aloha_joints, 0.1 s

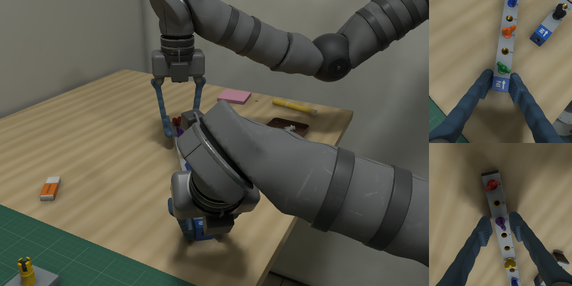R joints 45 6 -6 70 125 153 -151, 635 -266 844, 0 0 -100, -100 0 0, 29. L joints 45 13 -35 68 95 -101 -29, 624 24 820, 2 -59 -81, -100 -4 0, 24. Camera 686 507 1207, -14 -88 -46, -99 15 1
[0.791, 0.219, -0.611, 1.189, 1.662, -1.757, -0.501, 0.19, 0.787, 0.113, -0.097, 1.230, 2.176, 2.678, -2.640, 0.23]

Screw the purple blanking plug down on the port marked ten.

[0.791, 0.219, -0.611, 1.190, 1.662, -1.758, -0.500, 0.00, 0.787, 0.113, -0.097, 1.230, 2.175, 2.679, -2.639, 0.00]
